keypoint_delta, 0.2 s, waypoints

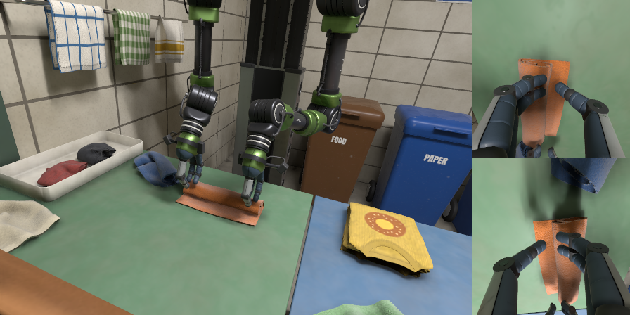R -105 408 679, 1 100 3, 37 -3 93, 15, tips 0 -16 145, 12 16 147, -12 16 147. L 72 410 610, 1 100 2, -36 3 -93, 12, tips 0 14 145, 12 -15 146, -12 -15 146. Base. Camera 1273, 4 43 90, 100 -8 0

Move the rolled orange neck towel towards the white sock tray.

R519500529495498485499501493t500499500i500500500m500500499 L506500535493498484496502492t500503501i500500500m500500500 B500500500
